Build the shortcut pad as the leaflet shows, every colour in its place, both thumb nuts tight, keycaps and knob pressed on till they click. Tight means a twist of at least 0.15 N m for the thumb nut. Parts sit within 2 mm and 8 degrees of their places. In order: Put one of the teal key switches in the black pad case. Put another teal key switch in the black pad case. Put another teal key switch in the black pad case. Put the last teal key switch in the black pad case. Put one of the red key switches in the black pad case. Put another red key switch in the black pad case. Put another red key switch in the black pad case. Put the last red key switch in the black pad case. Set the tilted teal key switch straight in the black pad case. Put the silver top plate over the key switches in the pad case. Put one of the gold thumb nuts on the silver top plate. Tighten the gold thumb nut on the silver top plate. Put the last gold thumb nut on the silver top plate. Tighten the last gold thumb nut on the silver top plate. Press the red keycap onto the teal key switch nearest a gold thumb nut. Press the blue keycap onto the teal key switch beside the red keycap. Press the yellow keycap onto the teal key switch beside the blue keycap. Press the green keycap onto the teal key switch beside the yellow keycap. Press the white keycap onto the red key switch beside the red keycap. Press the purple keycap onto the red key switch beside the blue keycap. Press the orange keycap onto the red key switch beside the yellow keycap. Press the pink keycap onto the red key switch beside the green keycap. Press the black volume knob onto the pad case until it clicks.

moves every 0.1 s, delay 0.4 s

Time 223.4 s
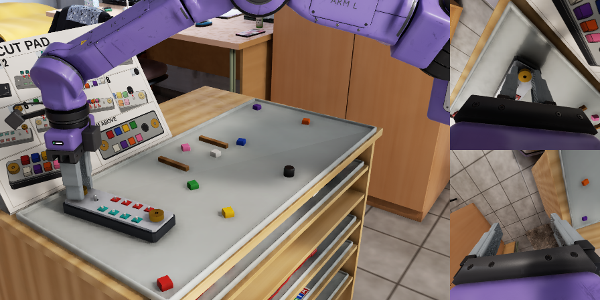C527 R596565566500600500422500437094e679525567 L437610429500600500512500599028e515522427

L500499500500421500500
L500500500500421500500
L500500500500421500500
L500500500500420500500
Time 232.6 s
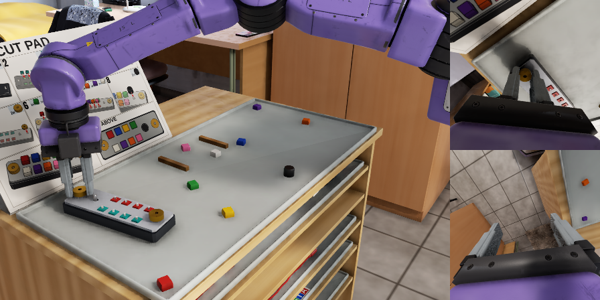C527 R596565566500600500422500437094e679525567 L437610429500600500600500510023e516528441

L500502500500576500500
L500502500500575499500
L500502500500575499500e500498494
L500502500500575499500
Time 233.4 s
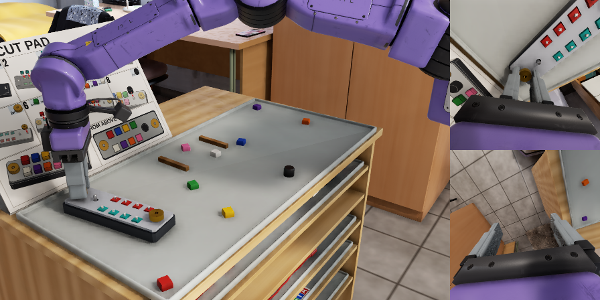C527 R596565566500600500422500437094e679525567 L437610429500600500501500400023e516526438

L500503500500575500500
L500503500500576500500
L500503500500575500500e499498494
L500503500500575500500
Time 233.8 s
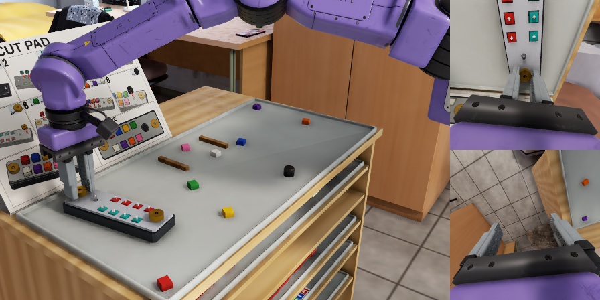C527 R596565566500600500422500437094e679525567 L437610429500600500426500433023e515525436

L500503500500575500500
L500503500500575500500
L500503500500572500500
L500503500500552500500
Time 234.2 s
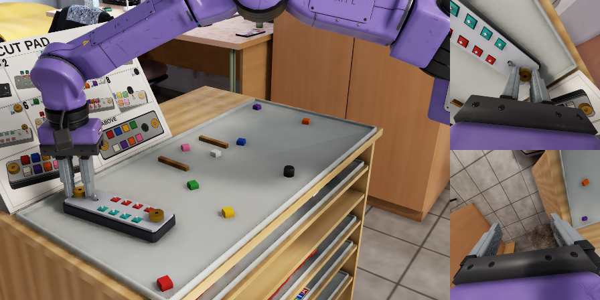C527 R596565566500600500422500437094e679525567 L437610429500600500401500510023e515524433

L500503500500530500500
hold
hold
hold
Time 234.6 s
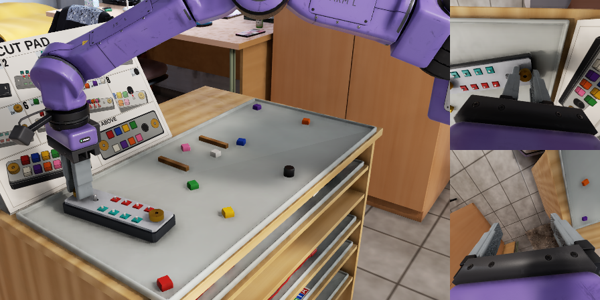C527 R596565566500600500422500437094e679525567 L437610429500600500439500580023e515523431

hold
L500503500500499500514
L500503500500499500505
L500502500
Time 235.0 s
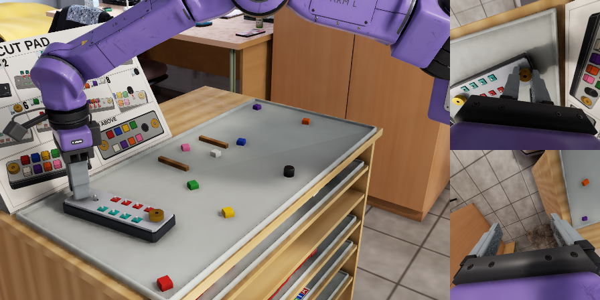C527 R596565566500600500422500437094e679525567 L437610429500600500454500589023e515523429

hold
L501498500500488500500
L501498500500467500500e501501508
L500499500500448500500
L500499500500436500500
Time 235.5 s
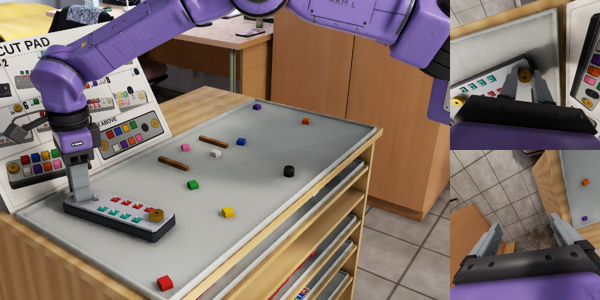C527 R596565566500600500422500437094e679525567 L437611429500600500454500589028e515523429

L500498500500431500500
L500498500500430500500
L500498499500430500500
L500499500500430500500e500505510
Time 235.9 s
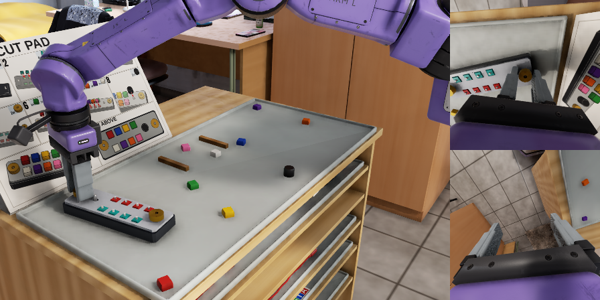C527 R596565566500600500422500437094e679525567 L438611429500600500432500573028e515523431

L500500500500441500500
L500500500500462500500
L500501500500491500472
L500501500500519500500
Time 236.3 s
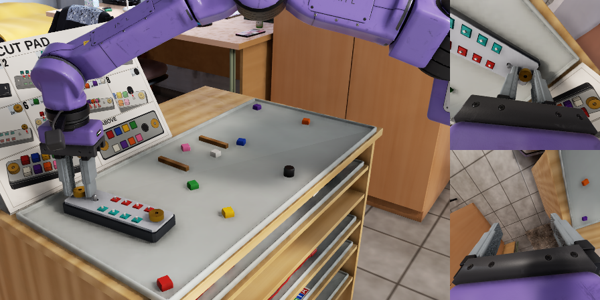C527 R596565566500600500422500437094e679525567 L437610429500600500400500505028e515523433

L500502500500539500500
L500503500500549500500
L500503500500543500500
L500503500500529500500
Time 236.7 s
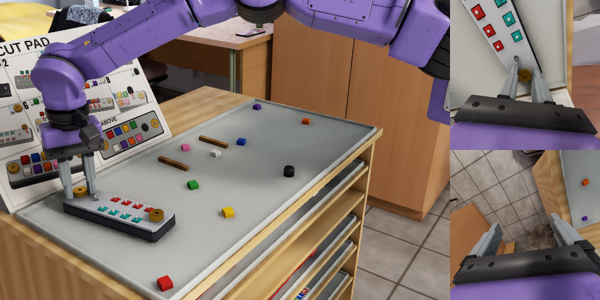C527 R596565566500600500422500437094e679525567 L437610429500600500410500456024e515524436

hold
hold
hold
hold
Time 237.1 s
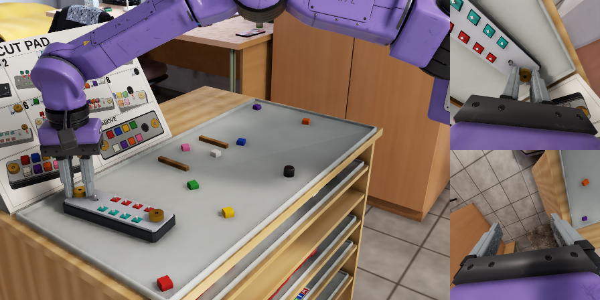C527 R596565566500600500422500437094e679525567 L437610429500600500400500499023e515524434

L500503500500501499514
L500503500500501499505
hold
L500500500500500500500
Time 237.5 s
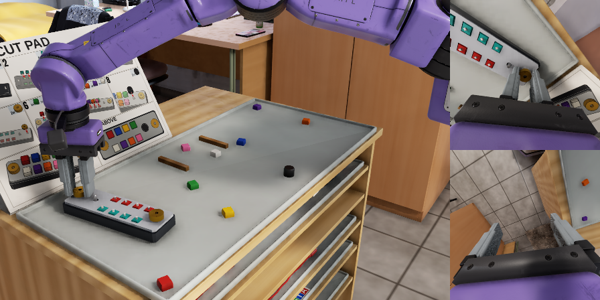C527 R596565566500600500422500437094e679525567 L437610429499600500401499510023e515524433

L501499500
hold
hold
hold
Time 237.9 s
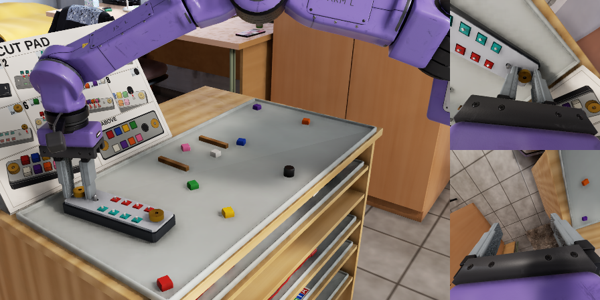C527 R596565566500600500422500437094e679525567 L437611429500600500401500511028e515524433

L500490500
L502480498
L508473491500496500500e508475502
L517474480500492500494e511467502
L529479466500487500500e516459500
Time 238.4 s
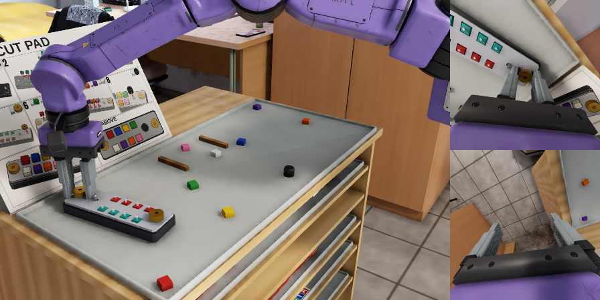C527 R596565566500600500422500437094e679525567 L437611429500600500401500511028e515524433

L538484455500484500500e518456495
L545490447500482500500e519459492
L548493444500481500500e518464489
L549497442500481499500e516470487
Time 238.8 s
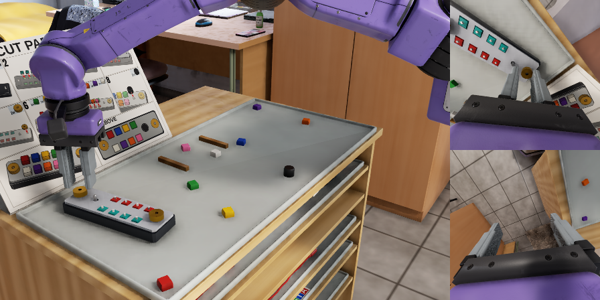C527 R596565566500600500422500437094e679525567 L439604427500600500400500508022e517518433

L549500442500481499500e514475485
L549504442500480499500e511480484
L549508443500480499500
L546513447499481499500
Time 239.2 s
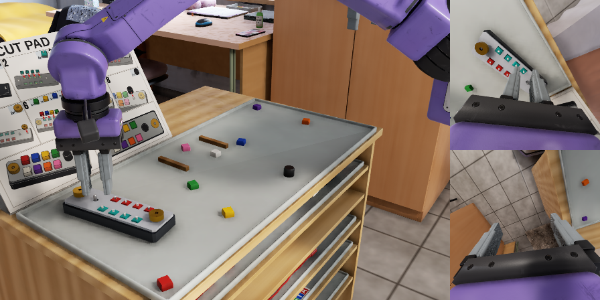C527 R596565566500600500422500437094e679525567 L452600412499600500401499489022e523504431

L541519453499483499500
L530523466499487499500
L519524479500490500500
L509518490
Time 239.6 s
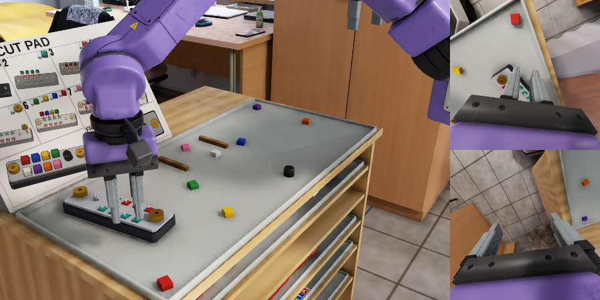C527 R596565566500600500422500437094e679525567 L467601393499600501405500468022e527497426

hold
hold
hold
L500500500
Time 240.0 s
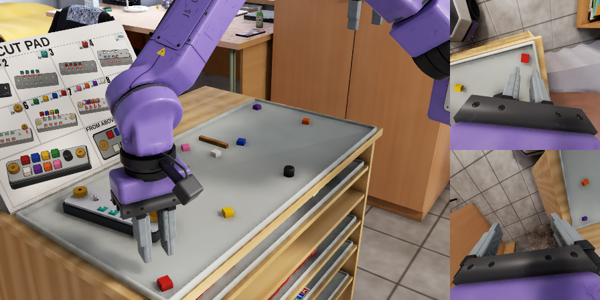C527 R596565566500600500422500437094e679525567 L478607380500600500412500453022e526496420

hold
L500500501500504500500
L502499502500512500500
L503498503500522500500e503496499
L502497503500531500500
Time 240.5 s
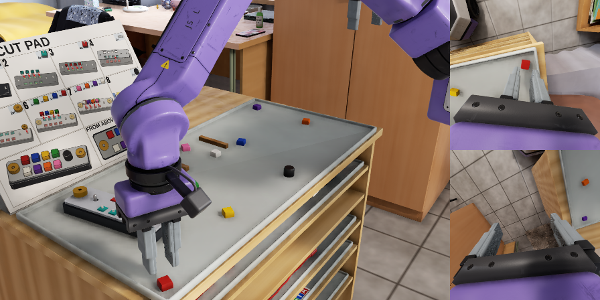C527 R596565566500600500422500437094e679525567 L479610379500600500413500451022e526497419

L502498502500535500507
L501501502500532500500
L502502501500524500500
L501502501500514500500
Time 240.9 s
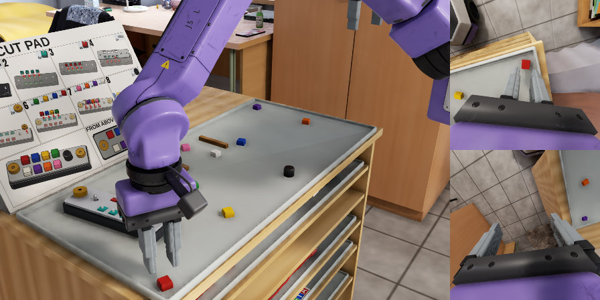C527 R596565566500600500422500437094e679525567 L479610379500600500408500460022e526497418

hold
hold
hold
hold
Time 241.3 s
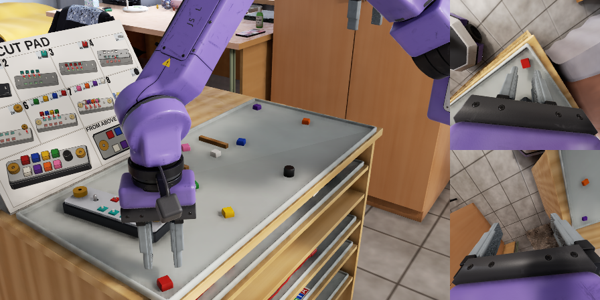C527 R596565566500600500422500437094e679525567 L480610380500600500400500494029e527495416

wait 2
L500508500
L500516500
L501522500
L501522500
L500515500
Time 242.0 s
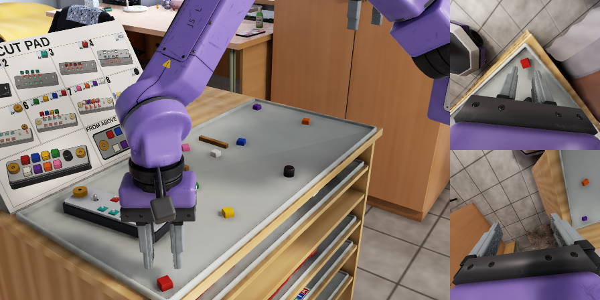C527 R596565566500600500422500437094e679525567 L480610380500600500400500500029e528495415

L500508500
hold
hold
hold
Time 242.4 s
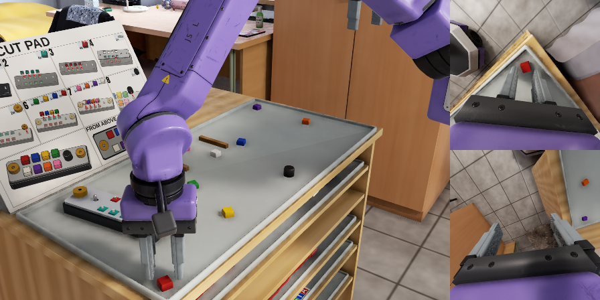C527 R596565566500600500422500437094e679525567 L480615380500600500400500499029e525498413

L500500500500500500471
hold
hold
hold
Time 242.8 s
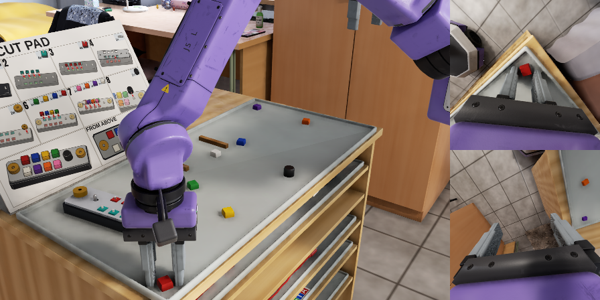C527 R596565566500600500422500437094e679525567 L480617380500600500400500500029e525499413

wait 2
L500491502
L501485504
L501486511
L501494516
